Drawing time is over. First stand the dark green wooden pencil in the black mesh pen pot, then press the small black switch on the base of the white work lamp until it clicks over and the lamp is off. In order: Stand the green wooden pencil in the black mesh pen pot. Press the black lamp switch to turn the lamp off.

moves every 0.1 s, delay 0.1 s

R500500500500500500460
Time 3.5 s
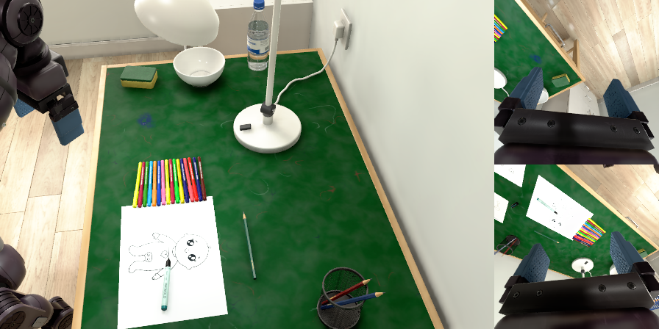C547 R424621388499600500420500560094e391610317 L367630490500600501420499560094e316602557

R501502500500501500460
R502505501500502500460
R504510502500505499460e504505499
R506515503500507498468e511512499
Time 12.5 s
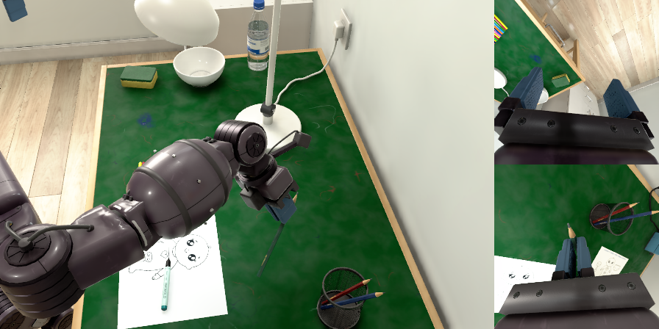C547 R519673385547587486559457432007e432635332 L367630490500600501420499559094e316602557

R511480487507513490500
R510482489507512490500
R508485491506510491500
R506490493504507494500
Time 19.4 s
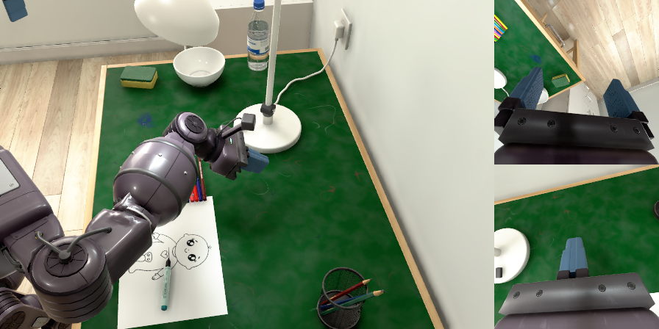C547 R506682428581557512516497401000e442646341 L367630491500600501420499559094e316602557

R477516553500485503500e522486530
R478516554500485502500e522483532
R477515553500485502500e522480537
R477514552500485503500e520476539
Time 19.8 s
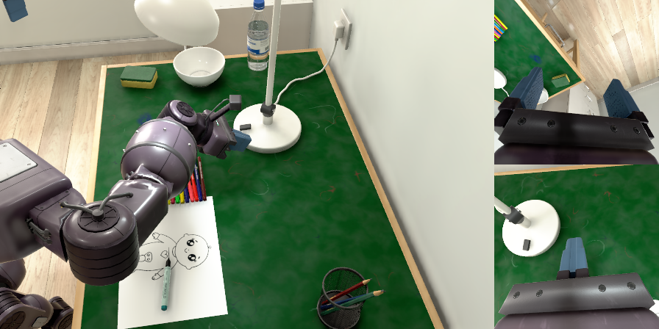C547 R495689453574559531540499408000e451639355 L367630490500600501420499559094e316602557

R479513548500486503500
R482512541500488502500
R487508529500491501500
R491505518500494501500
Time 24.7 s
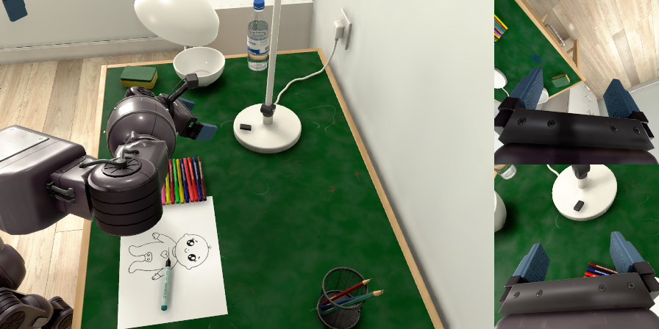C547 R472689466565561545557500418094e455633364 L367630490500600501420499559094e316602557

done
